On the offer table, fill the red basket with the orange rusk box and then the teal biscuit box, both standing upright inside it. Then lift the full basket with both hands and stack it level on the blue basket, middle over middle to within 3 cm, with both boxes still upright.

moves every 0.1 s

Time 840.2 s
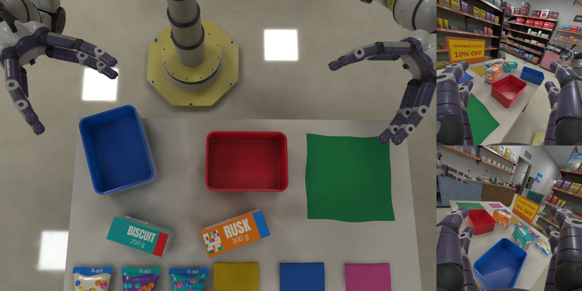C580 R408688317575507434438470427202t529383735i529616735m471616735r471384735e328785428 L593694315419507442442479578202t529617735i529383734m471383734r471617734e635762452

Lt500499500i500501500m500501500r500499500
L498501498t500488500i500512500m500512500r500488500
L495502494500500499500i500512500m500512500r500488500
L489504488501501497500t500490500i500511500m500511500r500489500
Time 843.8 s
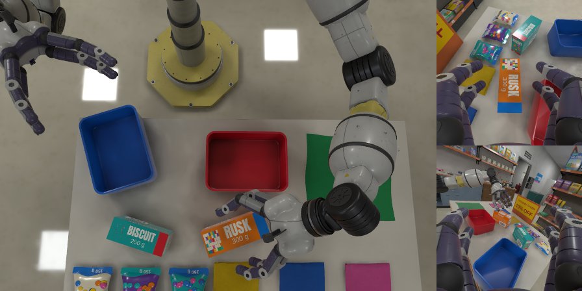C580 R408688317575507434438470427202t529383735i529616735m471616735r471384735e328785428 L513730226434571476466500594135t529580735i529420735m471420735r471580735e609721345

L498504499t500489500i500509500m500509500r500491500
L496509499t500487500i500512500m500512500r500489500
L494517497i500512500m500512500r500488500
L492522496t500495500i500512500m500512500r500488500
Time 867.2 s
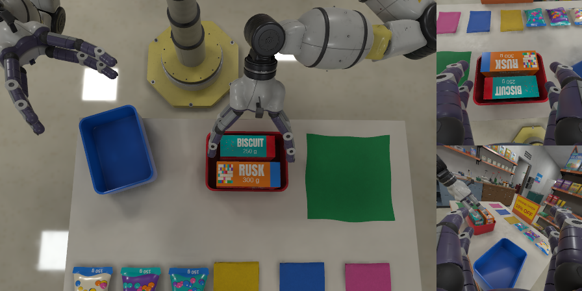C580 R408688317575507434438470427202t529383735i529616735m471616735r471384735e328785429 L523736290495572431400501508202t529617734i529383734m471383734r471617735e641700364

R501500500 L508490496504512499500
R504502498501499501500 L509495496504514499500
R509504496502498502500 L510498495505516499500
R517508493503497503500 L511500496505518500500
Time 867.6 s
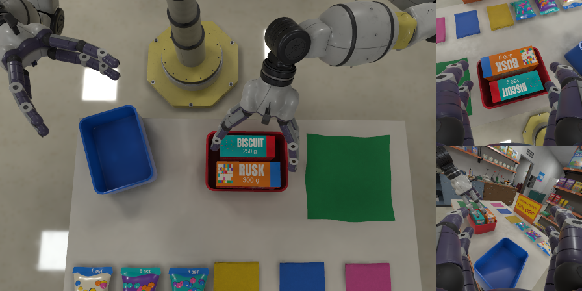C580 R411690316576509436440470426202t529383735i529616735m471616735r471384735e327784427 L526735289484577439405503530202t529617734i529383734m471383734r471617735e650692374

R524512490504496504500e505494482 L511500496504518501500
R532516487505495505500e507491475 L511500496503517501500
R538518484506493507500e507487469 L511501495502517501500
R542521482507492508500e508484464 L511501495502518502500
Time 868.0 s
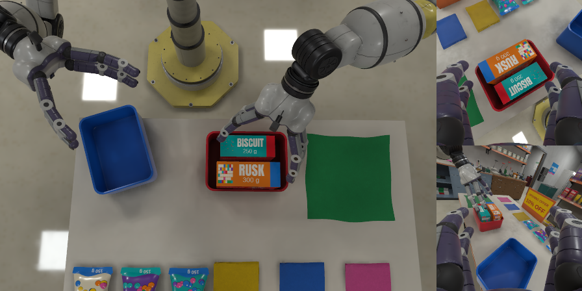C580 R425697310580520443450471418202t529383735i529616735m471616735r471384735e330780417 L530735288469580449416502554202t529617734i529383734m471383734r471617735e657686386

R544521483508492508500e511483463 L510500495502518502500
R544521483508493508500e513483463 L510500495501517502500
R544521482508493508500e515481463 L511500494501517502500
R544521482508492508500e517480464 L511501495501517503500
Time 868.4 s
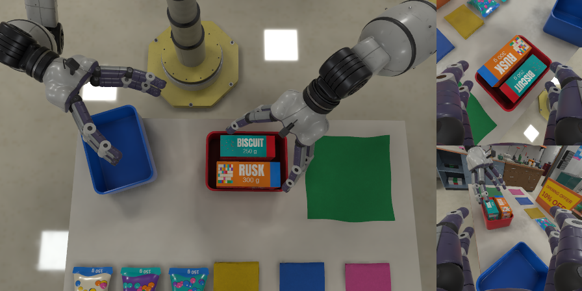C580 R445708303583535456463476410202t529383735i529616735m471616735r471384735e336773401 L533735287455581462434499575202t529617734i529383734m471383734r471617735e661683393

R544521482507492508500e520479465 L511502495500516503500
R545522482507492508500e523479466 L510502495500516503500
R545522482507493508500e524478468 L510502495499516504500
R545522481508493508500e526477468 L509501495499516504500
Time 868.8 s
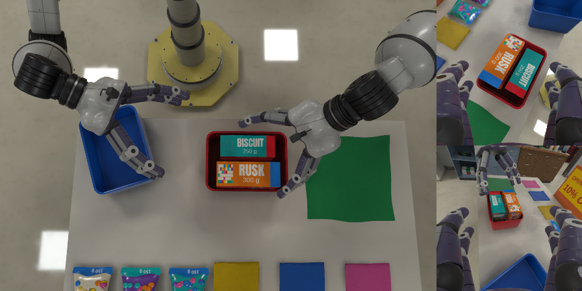C580 R464718296583549472477483404202t529383735i529616735m471616735r471384735e345764387 L537735285443578475456497590202t529617734i529383734m471383734r471617735e662682395

R544520482507494507500e528476470 L509502495499516504500
R544521482507494508500e531475471 L509502495498516504500
R545522481506494508500e533473472 L510502495498516505500
R545521482506493508500e534472473 L510501495498515505500
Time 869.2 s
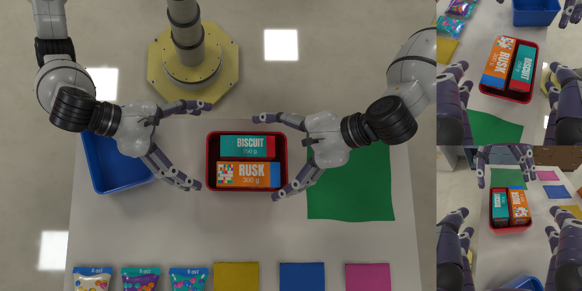C580 R484728289579560488490492401202t529383735i529616735m471616735r471384735e359752374 L541736284433573489481497598202t529617734i529383734m471383734r471617735e661685393

R541520483506494507500e534472477 L508501495498514505500
R535517485505496506500e530475482 L506502496498512504500
R529513488503498505500e524480487 L505502497498509503500
R519509492501499504500e517487492 L503501498499506502500
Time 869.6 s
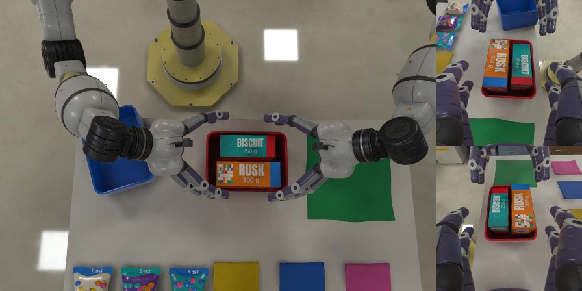C580 R498735284574567500500500400202t529383735i529617735m471616735r471384735e373740365 L543736283427568499499500600202t529617734i529383734m471383734r471617735e658688389

R512505495500500502500 L502500499499504501500
R505502497
hold
hold
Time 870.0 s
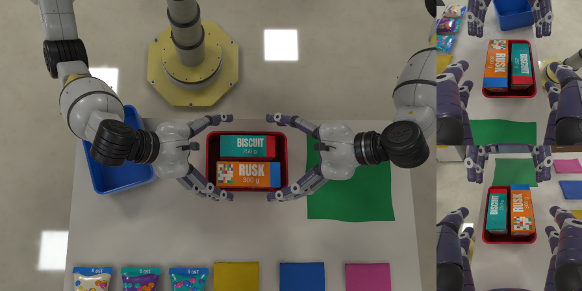C580 R500736283573568500500500400202t529383735i529617735m471616735r471384735e375738363 L543736283427568500501500600202t529617734i529383734m471383734r471617735e658689387

R500500500
R501501500 L500501500
R502503500 L498503500
R504507500 L495507500
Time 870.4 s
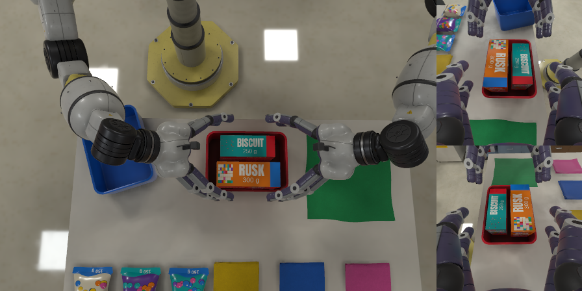C580 R500737283573568499499500400202t529383735i529617735m471616735r471384735e375739364 L543737283427568500501500600202t529617734i529383734m471383734r471617735e658689388

R508513500 L491513500
R511518500 L489519501
R512521500 L489521501
R510521500 L490521501
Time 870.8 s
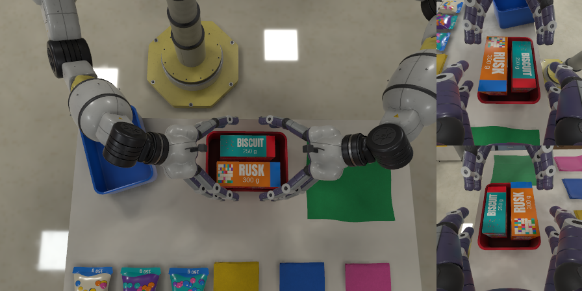C580 R505745283573568500500500400202t529383735i529617735m471616735r471384735e377741365 L538744283427568501501500600202t529617734i529383734m471383734r471617735e657692386

R506519500e505509506 L494519500
R502517500e503510506 L497518500
R501515501e501508505 L500515500
R500514501e499507504 L500513500
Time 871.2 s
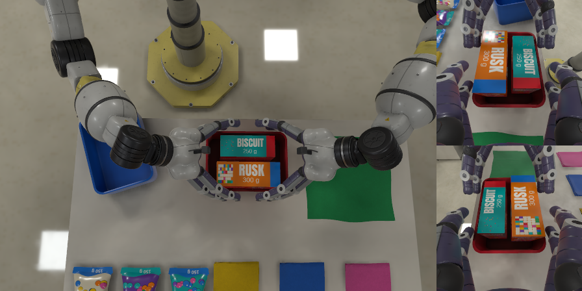C580 R506752283573568500500500400202t529383735i529616735m471616735r471384735e378744368 L537752283427568501501500600202t529617734i529383734m471383734r471617735e656694386

R500509500e500504503 L500510500
R500506500 L500507500
R500503500
hold
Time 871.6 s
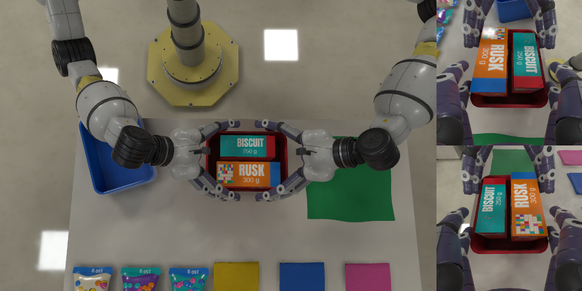C580 R506754283574568499499500400202t529383735i529617735m471616735r471384735e378746369 L537754283427568500501500600202t529617734i529383734m471383734r471617735e656695386

R500500500 L500500500
Rt500506500i500494500m500494500r500506500 Lt500493500i500506500m500506500r500494500
Rt500512500i500488500m500488500r500512500 Lt500487500i500512500m500512500r500488500
Rt500511500i500489500m500489500r500511500 Lt500488500i500512500m500512500
Rt500509500i500489500m500489500r500511500 Lt500491500i500511500m500511500r500490499
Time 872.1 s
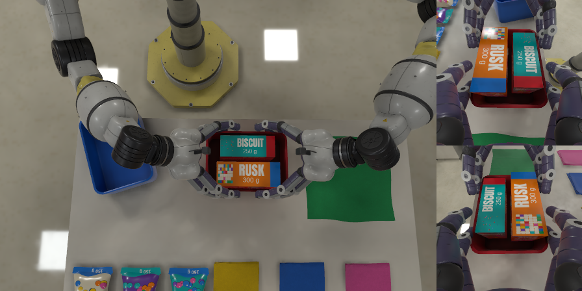C580 R506754283573568499499500400185t529394735i529605735m471606735r471393735e378746369 L537754283427568500501500600184t529605734i529395735m471394735r471607735e656695386

Rt500506500i500496500m500501500r500498500 Lt500495500i500504500m500499500r500502500
Rt500505499i500496499 Lt500496500i500504500
Rt500502500i500501500m500498501r500502501 Lt500502500i500501500m500503501r500496501
Rt500499501i500491501m500487502r500514502 Lt500500502i500511502m500515503r500484503
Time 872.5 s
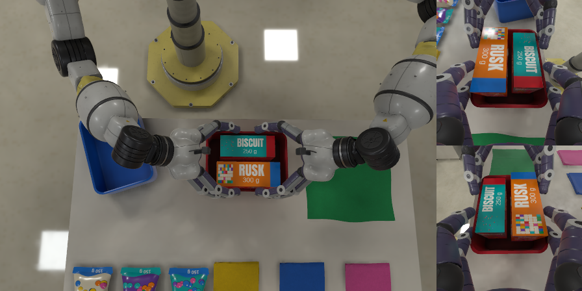C580 R506754283573568499499500400173t529401734i529600735m471607735r471392735e378746369 L537754283427568500501500600173t529600735i529401735m471394735r471608735e656695386

Rt500509503i500477503m500472504r500529504 Lt500490503i500524503m500529504r500470504
Rt500520504i500462503m500458504r500542504 Lt500478504i500538503m500543504r500457504
Rt500521502i500465501m500455503r500546504 Lt500479502i500534501m500545503r500454504
Rt500514501i500478500m500454503r500546504 Li500521500m500546504r500454504
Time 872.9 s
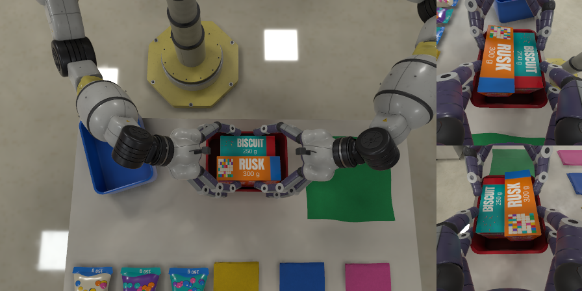C580 R506754283573568499499500400141t529411738i529577738m471604735r471395734e378746369 L537754283427568500501500600141t529590738i529423738m471396735r471605735e656695386

Rt500512501i500484500m500457504r500544504 Lt500488501i500517500m500544504r500456504
Rt500508501i500489500m500462504r500539504 Lt500491501i500513500m500540504r500459504
Rt500491497i500522497m500493500r500509500 Lt500509497i500478496m500507500r500491500
Rt500490496i500526496m500491500r500511500 Lt500510496i500474495m500509500r500490500
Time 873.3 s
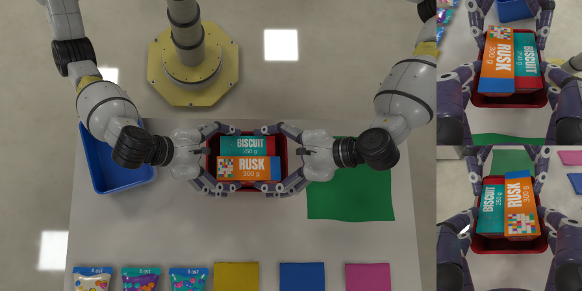C580 R506754283574568499499500400144t529410737i529580737m471604734r471395734e378746369 L537754283427568500501500600144t529590737i529421738m471395734r471605734e656695386

Rt500490496i500527495m500489500r500512500 Lt500510496i500473495m500511500r500488500
Rt500497499i500509497m500487501r500514501 Lt500502499i500490498m500513501r500486501
Rt500501500i500498500m500485502r500516502 Li500502501m500515502r500484502
Rt500502501i500494502m500483503r500517503 Lt500498501i500506501m500517503r500483502
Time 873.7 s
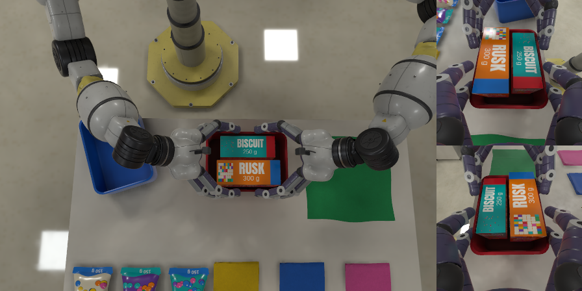C580 R507755283574568499499500400175t529401734i529602733m471606732r471395732e378746369 L536755283426568500501500600175t529598734i529398734m471394732r471605732e656695386

R498496500i500495501m500481503r500518503 L502497500m500519503r500482503
R498494500m500479504r500520504 L502494500i500503500m500521503r500480503
R497489500500500501500m500478504r500522504 L501489500m500522504r500479504
R495484500m500476504r500523504 L499484500m500524504r500477504
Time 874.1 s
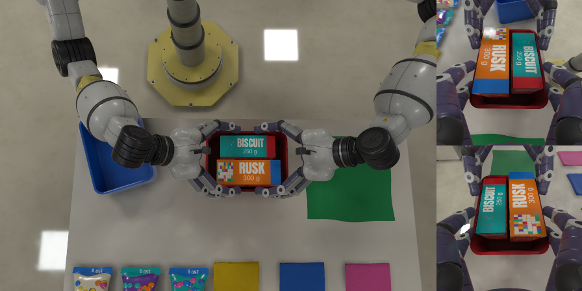C580 R506753283574568499499500400169t529403735i529597734m471605732r471395732e378745368 L536753283426568500501500600169t529597735i529403734m471395732r471604732e656695386

R491477500m500475504r500525504 L495477500m500526504r500476504
R487473500500499501500m500473504r500526505e495489492 L491472501m500527504r500474504
R483467500m500472504r500528505e494487491 L487467502500499499500m500529505r500472505e498491493
R479463501m500470504r500529505e490485490 L483464503m500530505r500471505e497491492
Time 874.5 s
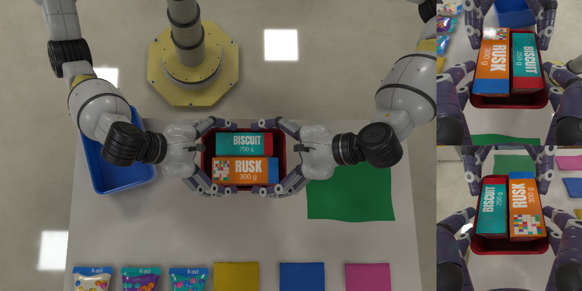C580 R502742284573568500500500400168t529403735i529597734m471605732r471395733e376742366 L532742284427568500500500600169t529597735i529403734m471395732r471605732e656693384

R475463501500499500500m500469505r500531505e486485490 L478463503m500532505r500469505e495493489
R470467501m500467505r500533505e484487491 L474466503500499500500m500533505r500467505
R465471501500498501500m500466505r500534505e482490494 L469472503m500534505r500466505
R462476502m500464504r500536504 L465476505500499500500m500535505r500464505
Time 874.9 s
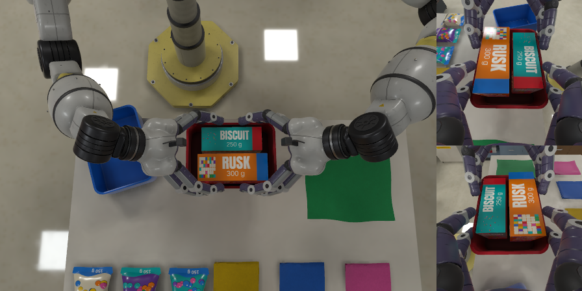C580 R491729284573568501501500400168t529403735i529597734m471604733r471395733e370737363 L521729285427568499499501600169t529597735i529403734m471396733r471605733e653691379

R458483503m500463504r500537504 L461483506501498501500m500537504r500462504
R455490503501498500500m500461504r500539504 L458489506m500539504r500461504
R453494502500498500500m500460504r500540504e473502503 L456494505500498501500m500540504r500459504
R451497502500498500500m500458504r500542504e473503505 L454497506m500541504r500458504
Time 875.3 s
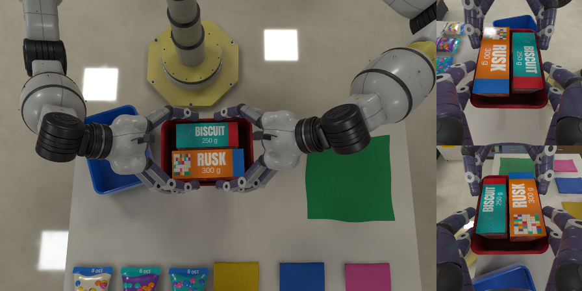C580 R473724286573568502503500400168t529403735i529597734m471604733r471396733e358737363 L503724287427568497496500600169t529597735i529403734m471396733r471605733e647693370

R450498504500498501500m500457504r500543504e468501505 L453498507500498500500m500543504r500456504
R449498503500498501500m500455504r500545504e455492504 L451498507501498500500m500544504r500455504
R448499503501497501500m500454504r500546504e454491505 L451498506501498500500m500546503r500453504
R449498503m500453503r500548503e460493506 L453497506500498501500m500547503r500452503
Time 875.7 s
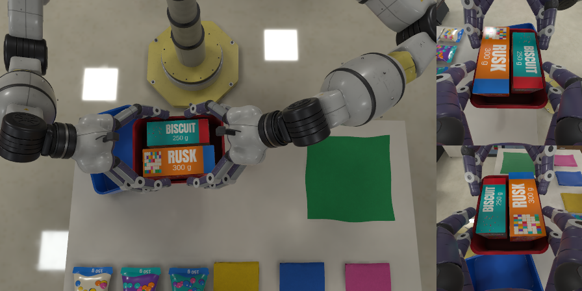C580 R452724287573568504506500400168t529403735i529597734m471604733r471396733e342736366 L482724289427569495494500600169t529597735i529403734m471396733r471605733e637695359

R450499504500498501500m500451503r500549503e455490508 L453499507500498501500m500548503r500450503
R449498503500498501500m500450503r500551503e455487509 L452498507500498501500m500550503r500449503
R449497503500498501500m500448503r500552503e464490509 L452497507500498500500m500551503r500447503
R450498503500498501500m500447503r500553503e462489510 L453498507500498500500m500552502r500446502
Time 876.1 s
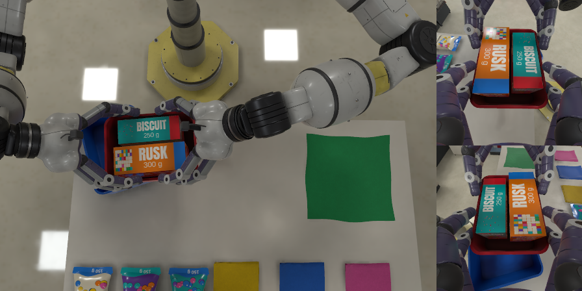C580 R432724289573568506509500400168t529403735i529597734m471604733r471396733e325734370 L462724291427568493491500600169t529597735i529403734m471396733r471604733e625697348

R449499503500498501500m500445502r500555502e458484511 L452498507500498500500m500553502r500445502
R450498503500498500500m500444502r500556502e464487512 L453498506m500554502r500444502
R453497503500498500500m500443502r500557502 L456497506500498501500m500555502r500443502
R458499503500498501500m500442502e472488510 L461499506m500556502r500442502
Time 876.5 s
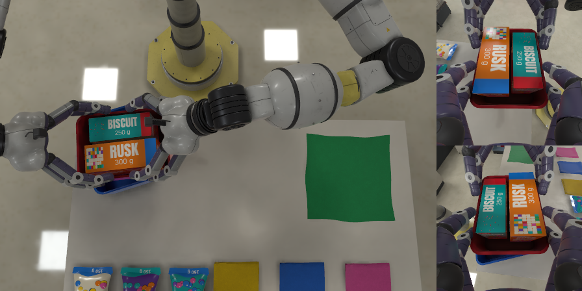C580 R411724290574567508511500401168t529403735i529597734m471604733r471396733e310730375 L441724294428568491488500599169t529597735i529403734m471396733r471604733e610698337

R466499502m500441502r500558502e471483509 L468498505r500441502
R472498502m500440502r500559502e477485507 L475498504500499500500m500557502r500440502
R481497502500499501500m500439502r500560502 L483498503m500558502r500439502
R488498500r500561502 L491499502m500559502
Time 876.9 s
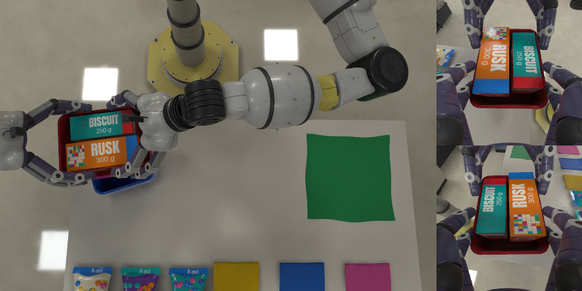C580 R400724291573567510513500401168t529403735i529597734m471604733r471396733e301726379 L429724295428568490487500599169t529597735i529403734m471396733r471604733e601698332

R494499500 L497498501m500560502
L500498501
hold
hold
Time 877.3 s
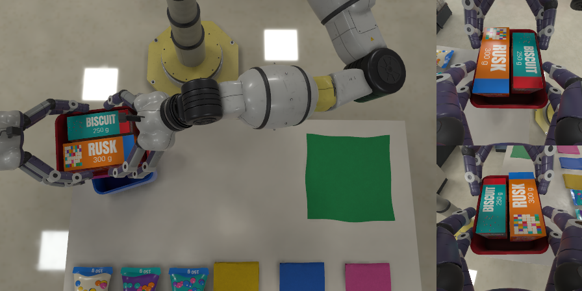C580 R398724291573567510513500401168t529403735i529597734m471604733r471396733e301726379 L428724295427568490487500599169t529597735i529403734m471396733r471604733e600698332

R499501499 L501501500
R499503499 L501503500
R499506500 L502506500
R499508500 L502507501
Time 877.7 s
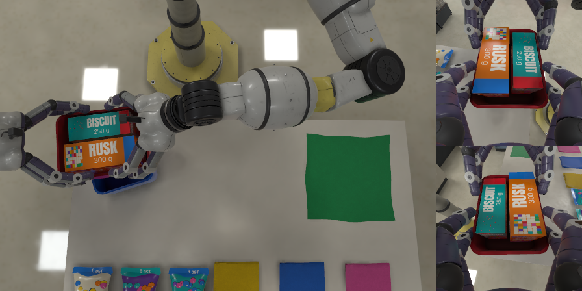C580 R398726291573568510513500401168t529403735i529597734m471604733r471396733e301726380 L428726295427568490487500599169t529597735i529403734m471396733r471604733e600699332

R499508500 L501508501
R499506499t500492500i500508500m500447506r500553506 L501507500t500508500i500492500m500553506r500447506
R499504499t500483500i500519500m500461512r500540512 L502505500t500517500i500482501m500539512r500460512
R500502500t500486501i500518500m500465513r500535513 L502502500t500514501i500482501m500535513r500465513
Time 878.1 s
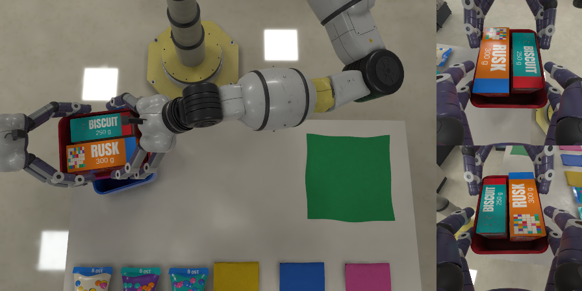C580 R398729291573568510513500401187t529394735i529606734m471604735r471395735e300728381 L429729295427568490487500599187t529606735i529394735m471396735r471605735e600701333

R501501501m500469511r500532511 Li500490500m500532511r500468511
Rt500496499m500470508r500529508 Lt500504499m500529508r500470508
Rt500497499m500472507r500527507 Lm500528507r500472507
Rm500474506r500526506 Lt500503499m500525506r500474506
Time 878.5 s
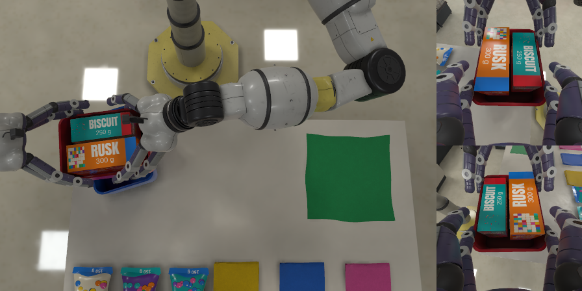C580 R397728291572568509513500401202t529384734i529617734m471606739r471394739e300727380 L429728295428569490487500599202t529616734i529384735m471394739r471606739e601700333

Rt500499500m500476506r500523505 Lm500523506r500476506
Rm500478505r500521504 Lm500521505r500478505
Rm500480505r500518504 Lm500519504r500481505
Rm500482504r500516503 Lm500517503r500483504
